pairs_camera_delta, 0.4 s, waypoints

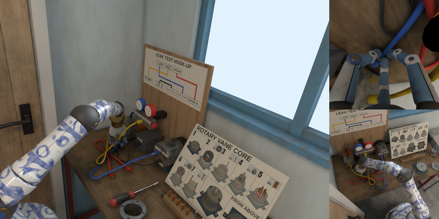R -249 187 1275, -8 75 65, -90 -33 27, 11, tips 0 -15 148, 12 7 148, -10 6 149. Base. Camera 1536, 10 -91 -41

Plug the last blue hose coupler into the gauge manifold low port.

position x=-7 y=+6 z=-16 rotation rx=+0.0 ry=-0.2 rz=+0.1 grip=-11 thumb thumb_x=+0 thumb_y=+8 thumb_z=-4 index index_x=-8 index_y=-5 index_z=-5 middle middle_x=+12 middle_y=-7 middle_z=-6 | base forward=+0 left=+0 turn_left=+0.0
